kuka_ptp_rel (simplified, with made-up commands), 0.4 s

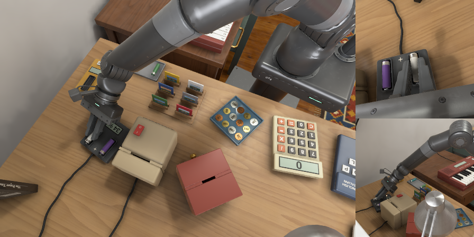R joints 25 51 -28 93 105 46 62, 665 -449 43, 77 -5 -64, -7 -100 0, 14. Camera 703 -129 633, -34 -19 -92, -51 86 1

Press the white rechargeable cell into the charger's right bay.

PTP_REL {A1 0.02, A2 0.09, A3 -0.14, A4 -0.20, A5 -0.74, A6 -0.03, A7 0.64}
GRIP(23.6)
